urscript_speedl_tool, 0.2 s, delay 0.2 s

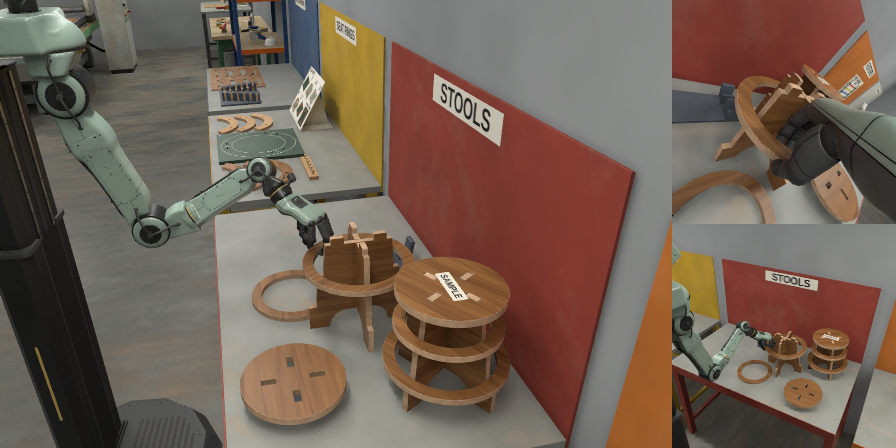R -70 775 1342, 16 98 -8, 80 -18 -57, 24, tips 20 35 148, 31 78 150, 8 78 151, -13 51 67. Base. Camera 976, -1 46 89, 100 2 0

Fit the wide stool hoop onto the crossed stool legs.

speedl(in_tool([-0.002, -0.027, 0.150, 0.00, 0.00, 0.00]), a=5)
rq_move(235)
set_thumb([0.000, 0.000, 0.000])
set_index([0.000, 0.000, 0.000])
set_middle([0.000, 0.000, 0.000])
set_ring([0.000, 0.000, 0.000])
set_base([0.000, 0.000, 0.00])
